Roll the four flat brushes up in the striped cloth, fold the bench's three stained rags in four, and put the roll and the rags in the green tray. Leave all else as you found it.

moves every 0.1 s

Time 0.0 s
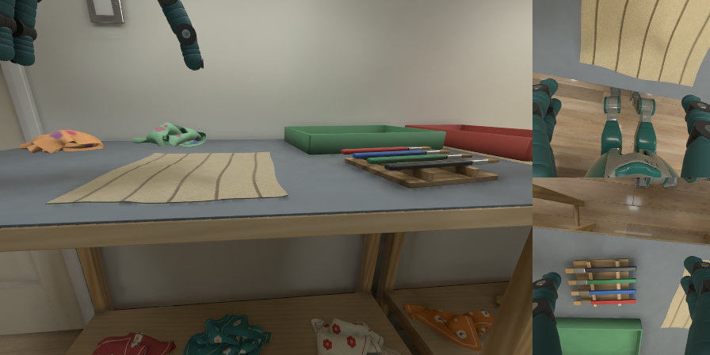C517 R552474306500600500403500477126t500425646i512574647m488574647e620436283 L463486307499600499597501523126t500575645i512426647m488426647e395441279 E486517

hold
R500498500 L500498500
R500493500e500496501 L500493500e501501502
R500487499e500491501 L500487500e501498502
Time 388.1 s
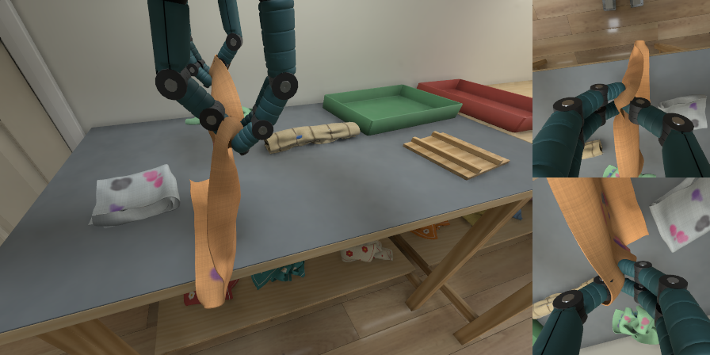C538 R481519336500600500400500505000t500495647i512505648m488504648e547448303 L493520292500600499400500490000t500505644i512496646m488494647e449412258 E485538

R517514506 L517516503500502500500
R517514506 L517515503
R518515506 L518516503500501500500
R517515506 L518516502500502500500
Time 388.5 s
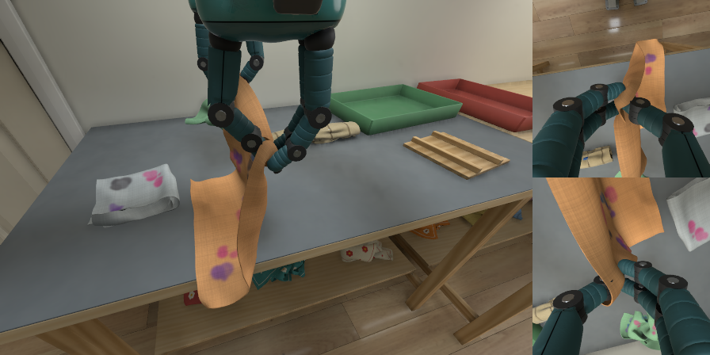C538 R488525338500600500400500505000t500495647i512505648m488504648e553451304 L501527294500600500400500492000t500505644i512496646m488494647e456417262 E485538

R517515506 L518516502
R517515506 L518516503499502499500
R518514506 L517516503
R517515506 L517516502500501500500
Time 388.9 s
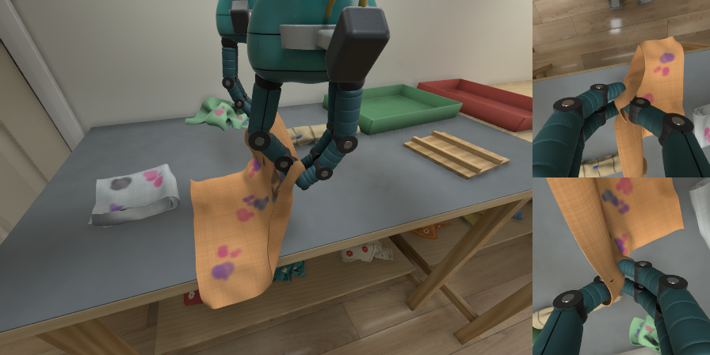C538 R496532340500600500400500505000t500495647i512505648m488504648e559454305 L508533296500600499400500495000t500505644i512496646m488494647e462424265 E485538

R517515506 L518516502500502500500
R517515506 L518516503
R516514506e510504500 L517515503500501500500
R514512506e509502499 L515513502500502500500
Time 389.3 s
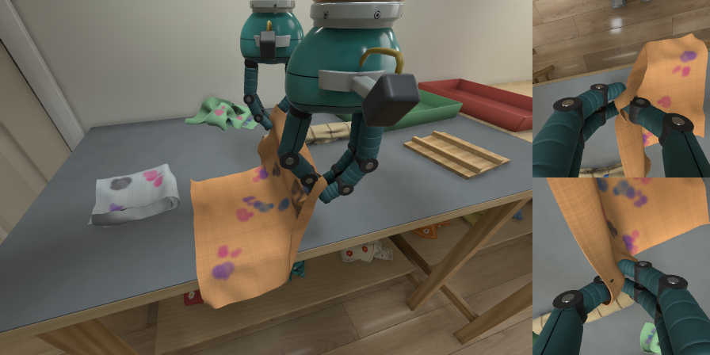C538 R503539342500600500400500505000t500495647i512505648m488504648e563457305 L515540298500600500400500497000t500505644i512496646m488494647e469432267 E485538

R513509505 L513511501
R512509504 L512510501
R511509504 L512510501500502500500
R511509504 L512510501
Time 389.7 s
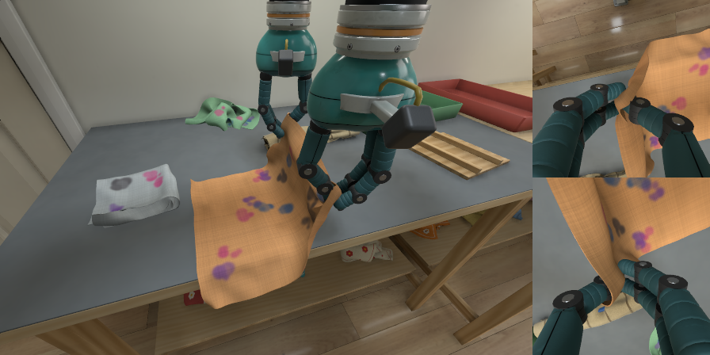C538 R508543344500600500400500505000t500495647i512505648m488504648e567459305 L520544299500600500400500500000t500505644i512496646m488494647e473438267 E485538

R511508504 L511509501499502499500
R507504503 L507506500
R502501502 L503502499500500500500
hold
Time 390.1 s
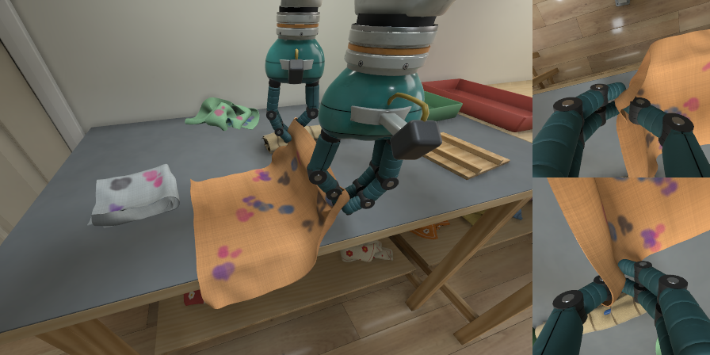C538 R511545345500600500400500504000t500495647i512505648m488504648e569460305 L523546300500600500400500501000t500505644i512496646m488494647e475441268 E485538

hold
hold
hold
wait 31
R491498498500499501500 L492499495
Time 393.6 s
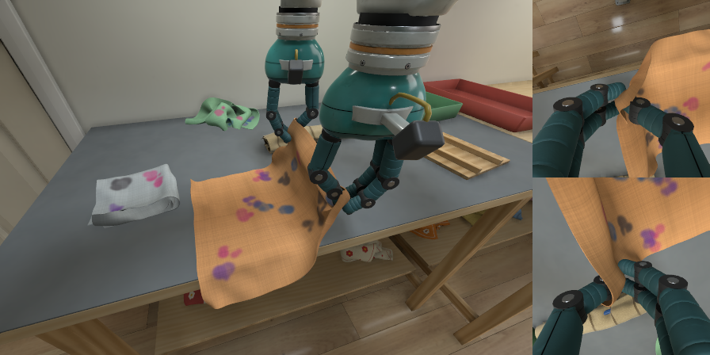C538 R511545344500600500400500504000t500495647i512505648m488504648e568460305 L523546300500600500400500501000t500505644i512496646m488494647e475441268 E485538

R482496495500498501500 L482497491499499500500
R478495494500498500500 L478496490
R477495494501498500500 L478496491500499500500
R478495494501498500500 L479496491500498500500
